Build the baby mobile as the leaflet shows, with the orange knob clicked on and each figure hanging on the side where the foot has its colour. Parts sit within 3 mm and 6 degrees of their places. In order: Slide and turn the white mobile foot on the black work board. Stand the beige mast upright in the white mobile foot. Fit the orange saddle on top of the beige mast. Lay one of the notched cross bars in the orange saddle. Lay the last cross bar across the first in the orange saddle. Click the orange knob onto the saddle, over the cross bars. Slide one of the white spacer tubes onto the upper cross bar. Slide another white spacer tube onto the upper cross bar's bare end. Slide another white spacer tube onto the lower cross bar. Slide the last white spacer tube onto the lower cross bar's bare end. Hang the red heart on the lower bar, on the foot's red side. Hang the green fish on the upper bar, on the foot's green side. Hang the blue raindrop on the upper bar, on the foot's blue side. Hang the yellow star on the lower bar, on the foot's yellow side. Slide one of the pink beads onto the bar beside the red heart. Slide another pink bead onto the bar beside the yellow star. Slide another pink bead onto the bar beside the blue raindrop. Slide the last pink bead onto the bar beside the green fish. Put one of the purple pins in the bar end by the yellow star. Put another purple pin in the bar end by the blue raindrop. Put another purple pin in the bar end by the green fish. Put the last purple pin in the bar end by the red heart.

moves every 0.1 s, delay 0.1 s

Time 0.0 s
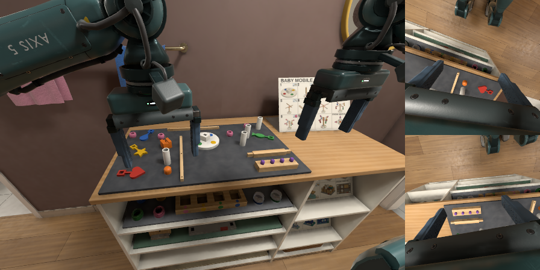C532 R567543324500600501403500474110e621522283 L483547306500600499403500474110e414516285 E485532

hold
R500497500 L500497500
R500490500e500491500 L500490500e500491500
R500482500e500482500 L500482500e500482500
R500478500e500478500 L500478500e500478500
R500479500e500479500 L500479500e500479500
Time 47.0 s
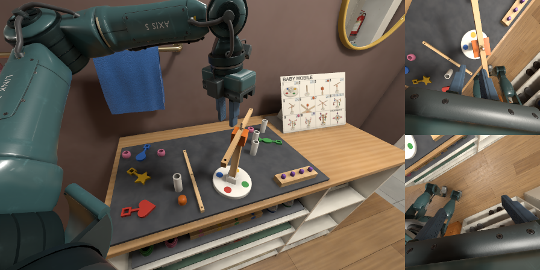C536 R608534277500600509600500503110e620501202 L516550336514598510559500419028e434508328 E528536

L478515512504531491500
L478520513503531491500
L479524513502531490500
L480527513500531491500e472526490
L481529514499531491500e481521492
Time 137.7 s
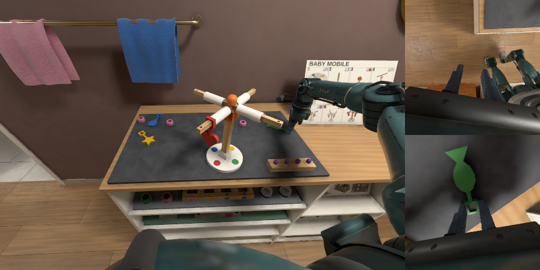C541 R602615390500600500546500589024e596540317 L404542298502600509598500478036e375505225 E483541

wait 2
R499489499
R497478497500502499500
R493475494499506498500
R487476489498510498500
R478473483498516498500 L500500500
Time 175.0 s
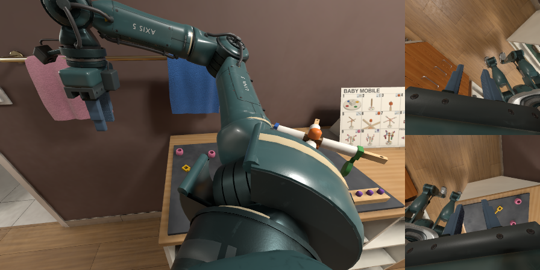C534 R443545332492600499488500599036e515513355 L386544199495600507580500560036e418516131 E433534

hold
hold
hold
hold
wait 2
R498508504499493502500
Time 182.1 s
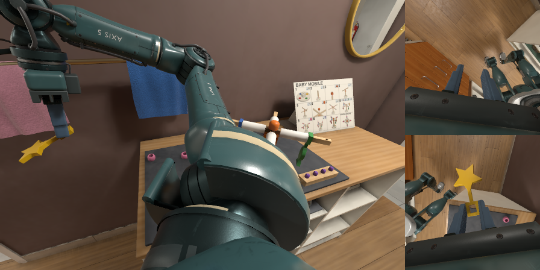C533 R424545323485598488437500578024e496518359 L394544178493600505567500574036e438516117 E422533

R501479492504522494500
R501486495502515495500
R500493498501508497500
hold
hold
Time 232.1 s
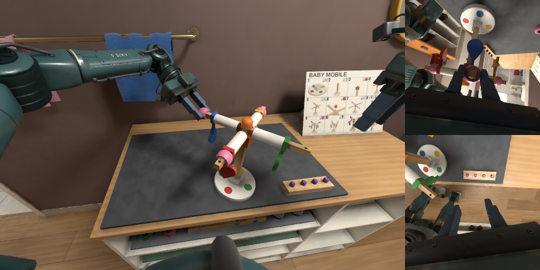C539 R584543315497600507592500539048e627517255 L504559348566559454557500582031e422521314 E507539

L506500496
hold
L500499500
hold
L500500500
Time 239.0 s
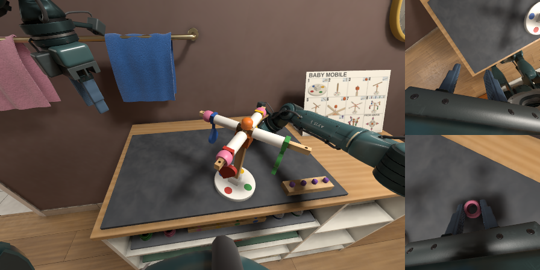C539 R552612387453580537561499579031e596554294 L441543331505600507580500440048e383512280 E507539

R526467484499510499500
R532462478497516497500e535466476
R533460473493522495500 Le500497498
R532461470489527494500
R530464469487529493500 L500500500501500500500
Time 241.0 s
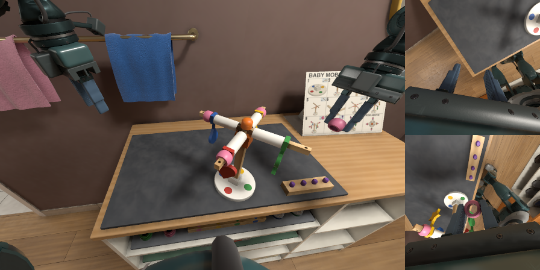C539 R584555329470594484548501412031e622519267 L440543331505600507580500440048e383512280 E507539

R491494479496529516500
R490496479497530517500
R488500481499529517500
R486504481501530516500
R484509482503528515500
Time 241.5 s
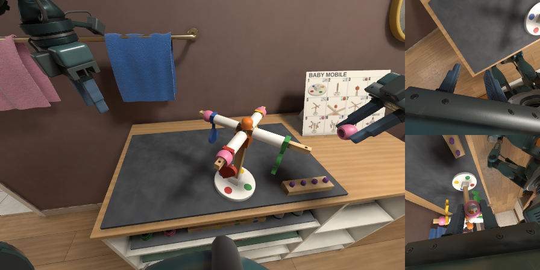C539 R579553317438578505493500400031e633528244 L440543331505600507580500440048e383512280 E507539

R482514484504526513500
R479521486504522510500
R477525488503518507500
R479524491502513504500
R484520494501507502500
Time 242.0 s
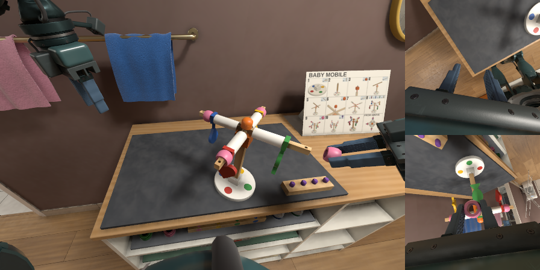C539 R568562309433562541448500414031e635542219 L440543331505600507580500440048e383512280 E507539

R491512496501503501500
hold
hold
hold
R498492502
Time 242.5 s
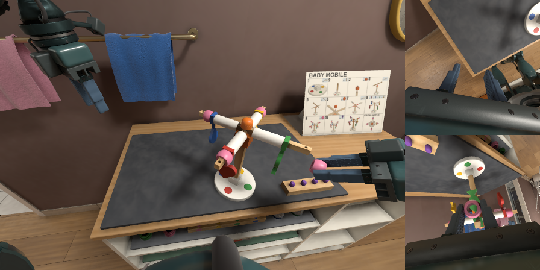C539 R564567307435560546442500418031e635543215 L441543331505600507580500440048e383512280 E507539

R497484502500501499500
R496481503
R496483503500500499500
R494489504
R493496505
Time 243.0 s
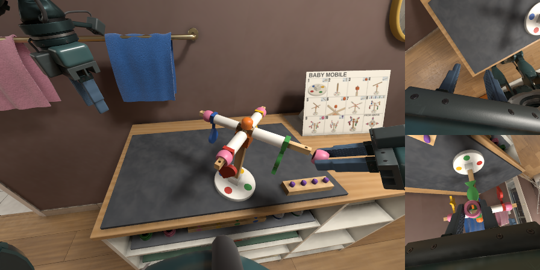C539 R562561308436561547442501419031e635541219 L441543331505600507580500440048e383512280 E507539

R493499505
R494500505
R496500503
hold
hold
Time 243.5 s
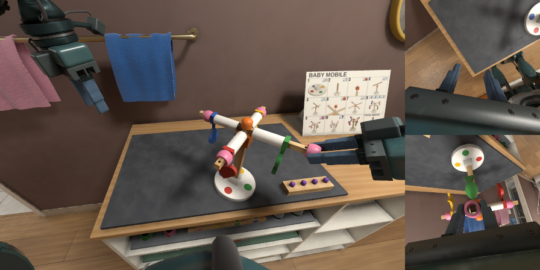C539 R559559310436561547442501419031e636539224 L441543331505600507580500440048e383512280 E507539

R492501506
R485501511
R484501512
R488500509
R494500505
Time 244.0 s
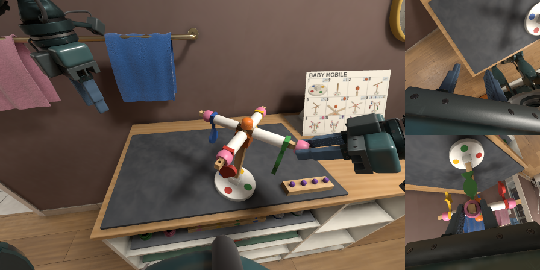C539 R554559314436561547442501419031e636536230 L441543331505600507580500440048e383512280 E507539

R498500502
hold
hold
R500500500499500500517
hold
hold
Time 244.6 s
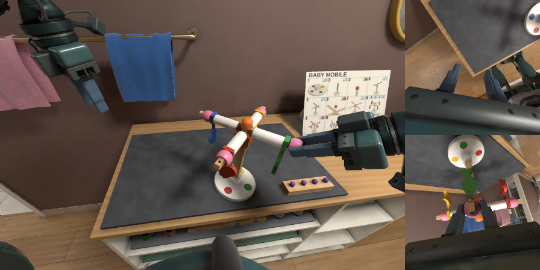C539 R552559315436561547442501419031e635535233 L441543331505600507580500440048e383512280 E507539

hold
hold
hold
hold
hold
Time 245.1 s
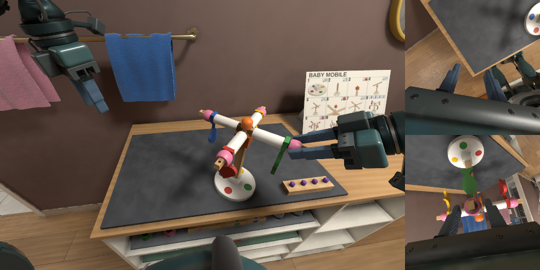C539 R552559316436561546442500419048e635535233 L441543331505600507580500440048e383512280 E507539

R508492494
R516485488
R519485486500497499500
R519488488499493497500
R517495492497487495500
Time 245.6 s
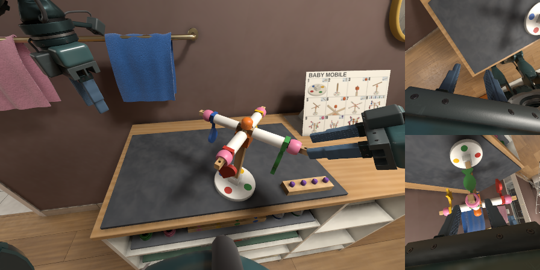C539 R558554311435562545443501418048e636537227 L441543331505600507580500440048e383512280 E507539

R516501494496480494500
R517504494496474492500e498488520
R520506494497470489500e498484524
R521506495499468488500
R521508496499468489482
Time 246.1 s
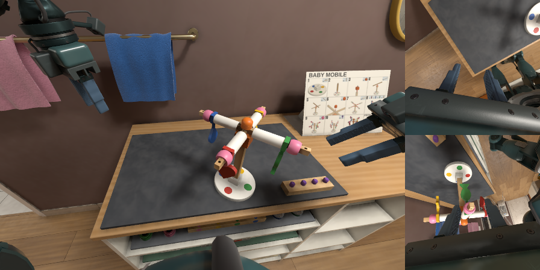C539 R569555307434574510486501401048e635533233 L441543331505600507580500440048e383512280 E507539

R521509498500467489500
R521509499502467489500
R520509501504467490500
R519510502504467491500
R518511504505467492500e491491522
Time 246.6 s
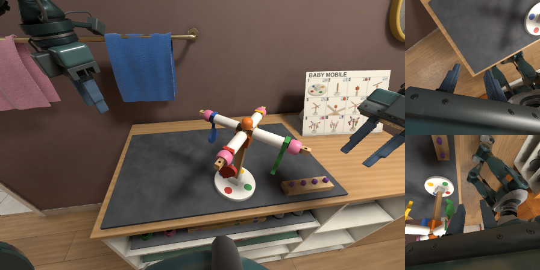C539 R580559306455586477547501412030e632527249 L440543331505600507580500440048e383512280 E507539

R517512506506467493500
R517513507507466493500
R516514508508467494500
R515515510508467496500
R514516512508467497500
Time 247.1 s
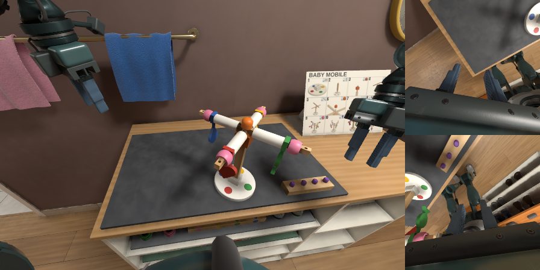C539 R590566310485594468590500457030e628525258 L440542331505600507580500440048e383512280 E507539

R514518513509467498500
R513520514509466500500e500504502
R512521515509467501500e501503499
R511523516509467501500
R511526517509467503500
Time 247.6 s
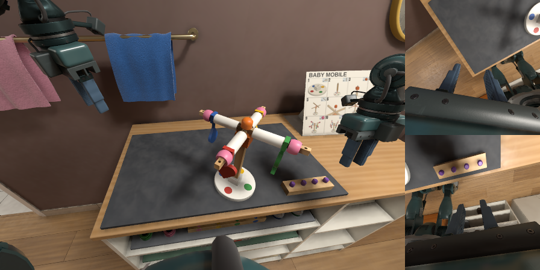C539 R597577318504598481598500520030e627527261 L441542331505600507580500440048e383512280 E507539

R511527517508467504500
R510529517508468505500
R509530517508470505500
R508525514506475504500
R506518510504482504500
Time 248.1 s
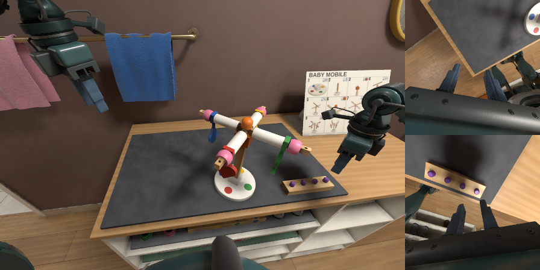C539 R603593327503600497569500572030e629533259 L441542331505600507580500440048e383512280 E507539

R503510506502491502500
hold
hold
hold
R500509499
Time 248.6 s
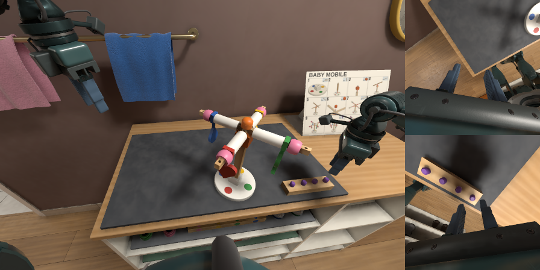C539 R604596329501600500560500580030e629535259 L441542331505600507580500440048e383512280 E507539

R500519499
R500525499e500503500
R500525499
R500521500501501500500
R500517500
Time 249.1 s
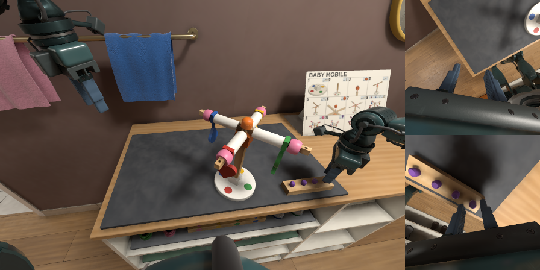C539 R604607328501600500560500580030e629537259 L441542331505600507580500440048e383512280 E507539

R500509500
hold
R500500500
hold
R500500500500500500470
hold
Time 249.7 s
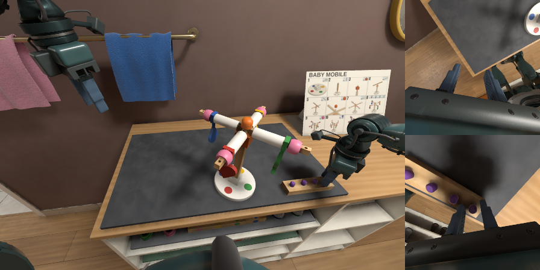C539 R604610329501600501561499579030e629539260 L441542331505600507580500440048e383512280 E507539

hold
hold
hold
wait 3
R500491500
R500482500
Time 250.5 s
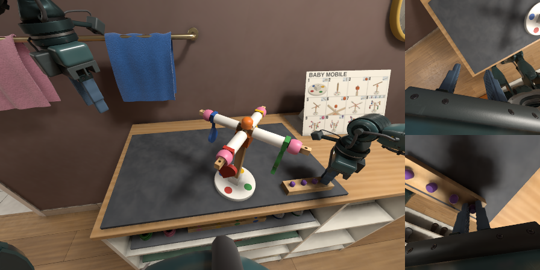C539 R604610329501600501561499579013e629539260 L441542331505600507580500440048e383512280 E507539

R499478501500501500500
R496478502499502500500
R491478504500506500500
R485475507500511500500
R478468511500517500500
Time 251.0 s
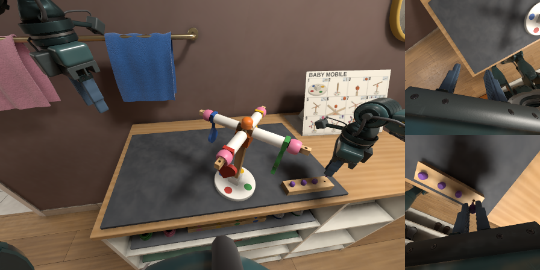C539 R602599329501600501565499576013e629536260 L440542331505600507580500440048e383512280 E507539

R473461515499521500500
R470457517499524500500e483479525
R469457517499525500500
R468457518499527499500
R467458519499528499500
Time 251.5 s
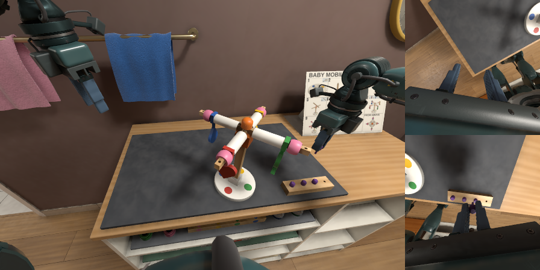C539 R587578337500600499590500544013e621527271 L441543331505600507580500440048e383512280 E507539

R466460520499529500500
R464462521499531500500
R462468522499531500500
R461473522500531500500
R462480522501531499500
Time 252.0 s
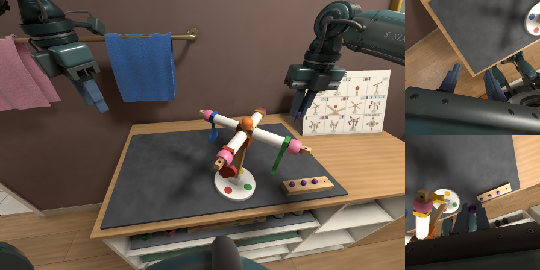C539 R567556349499600497599500489013e603516286 L441543331505600507580500440048e383512280 E507539

R464486521501529499500
R471492517502523499500
R480497512502516499500
R489499507501509500500
hold
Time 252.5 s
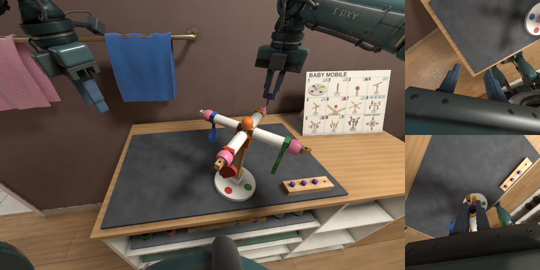C539 R550549359500600499583500444013e585511295 L441543331505600507580500440048e383512280 E507539

hold
hold
R500504500
R500508500501500500500
R500508500
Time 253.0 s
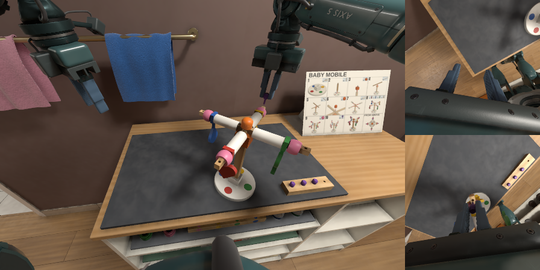C539 R549550359500600500582500442013e584511295 L441543331505600507580500440048e383512280 E507539

R501506500
hold
R500502501
hold
R499501500
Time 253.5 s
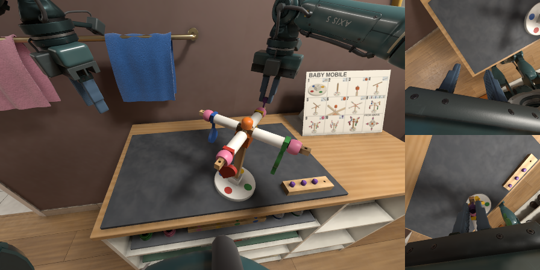C539 R549553360500600501582501442013e586513295 L440543331505600507580500440048e383512280 E507539

R499501499
R500501498
R501501499
R501501500
hold
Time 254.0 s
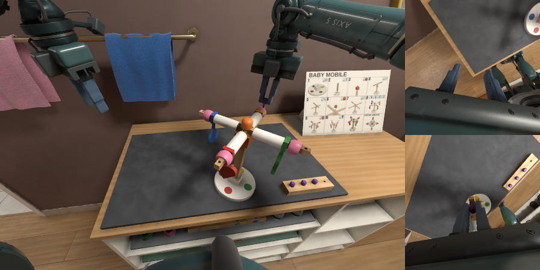C539 R549553359500600501582501442013e586513295 L440543331505600507580500440048e383512280 E507539

hold
R500500501
hold
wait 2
R500504500
R500508500
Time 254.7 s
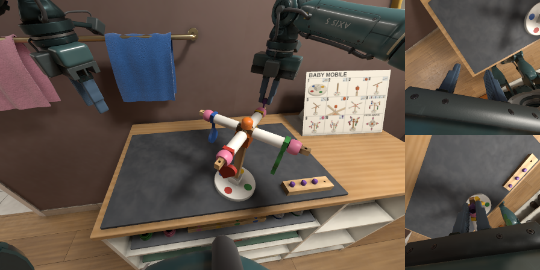C539 R549554359500600501582501442013e586513295 L441543331505600507580500440048e383512280 E507539

R500509500
R500507499
hold
R500501500500500500517
hold
